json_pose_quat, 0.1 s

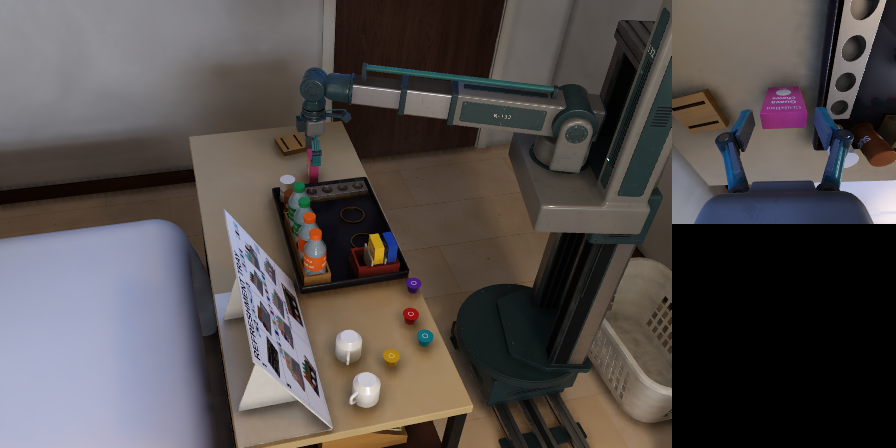R 724 -86 83, 0 0 -100, -22 97 0, 76. Base. Camera 703 1532 1225, -3 -75 -66, -100 0 4
{"arm": {"position": [0.724, -0.086, 0.083], "rotation": [0.001, 0.113, -0.994, 0.000], "gripper": 0.076}, "base": [0.000, 0.000, 0.000]}

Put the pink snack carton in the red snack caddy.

{"arm": {"position": [0.724, -0.086, 0.078]}}
